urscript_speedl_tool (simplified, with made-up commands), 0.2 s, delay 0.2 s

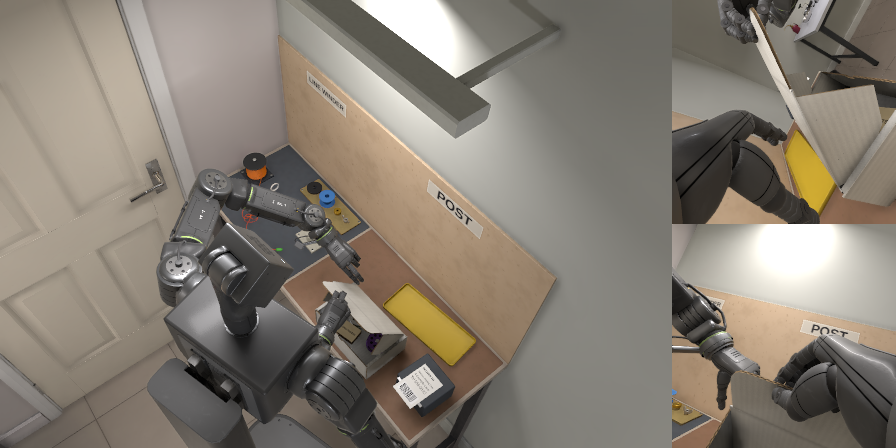R -16 1392 780, 12 57 81, 54 -72 43, 0, tips 13 36 101, 17 46 104, 4 46 103, -9 36 47, -18 35 43. L 30 1474 912, 44 90 -1, -48 25 84, 80, tips 13 8 104, 19 -83 106, 5 -86 106, -8 -33 56, -18 -33 50. Base. Camera 1644, -1 81 59, 100 1 0

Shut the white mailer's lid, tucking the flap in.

right: speedl(in_tool([-0.003, 0.001, -0.001, 0.00, 0.00, 0.00]), a=5)
right: rq_move(255)
right: set_thumb([0.000, 0.000, 0.000])
right: set_index([0.002, 0.006, 0.000])
right: set_middle([0.003, -0.005, -0.001])
right: set_ring([0.000, 0.000, 0.000])
right: set_little([0.000, 0.000, 0.000])
left: speedl(in_tool([0.007, -0.049, 0.142, 0.24, 0.32, -0.12]), a=5)
left: rq_move(2)
left: set_thumb([0.000, 0.000, 0.000])
left: set_index([0.000, 0.000, 0.000])
left: set_middle([0.000, 0.000, 0.000])
left: set_ring([0.000, 0.000, 0.000])
left: set_little([0.000, 0.000, 0.000])
set_base([0.000, 0.000, 0.00])
